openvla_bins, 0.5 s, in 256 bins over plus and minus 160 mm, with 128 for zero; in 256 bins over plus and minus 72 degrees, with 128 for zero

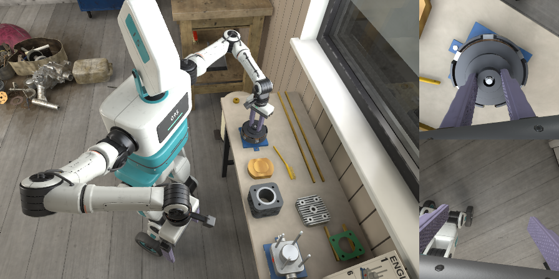R -81 300 886, -1 62 79, -47 69 -55, 128. L 228 -68 1451, -1 62 79, -71 -56 43, 38. Base. Camera 1188, 1 -62 -79

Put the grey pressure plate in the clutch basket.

128 128 128 128 128 128 255 128 133 134 128 128 128 97 128 128 128
